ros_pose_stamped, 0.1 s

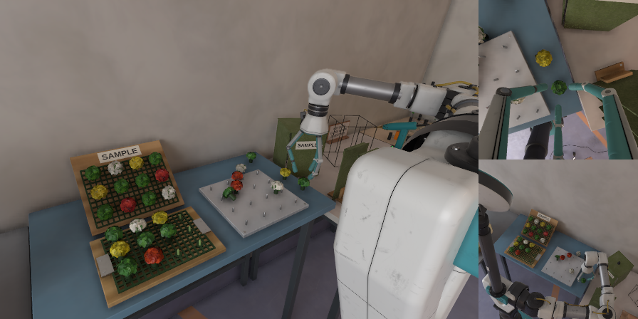R 470 -346 895, 0 0 -100, -77 -64 0, 52, tips 0 -32 199, 28 16 200, -28 16 200. Base. Camera -32 310 1345, 71 -53 -47, -57 -82 6
pose: {position: {x: 0.4701, y: -0.3458, z: 0.8951}, orientation: {x: -0.904, y: 0.427, z: 0.001, w: 0.000}}
gripper: {position: 0.0516}
thumb: {thumb_x: 0.0000, thumb_y: -0.0322, thumb_z: 0.1994}
index: {index_x: 0.0277, index_y: 0.0163, index_z: 0.1997}
middle: {middle_x: -0.0280, middle_y: 0.0162, middle_z: 0.1997}
base: {forward: 0.0000, left: 0.0000, turn_left: 0.000}

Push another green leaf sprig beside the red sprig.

pose: {position: {x: 0.4712, y: -0.3479, z: 0.8777}, orientation: {x: -0.904, y: 0.427, z: 0.001, w: 0.000}}
gripper: {position: 0.0514}
thumb: {thumb_x: 0.0000, thumb_y: -0.0320, thumb_z: 0.1993}
index: {index_x: 0.0275, index_y: 0.0161, index_z: 0.1993}
middle: {middle_x: -0.0276, middle_y: 0.0161, middle_z: 0.1993}
base: {forward: 0.0000, left: -0.0001, turn_left: 0.000}
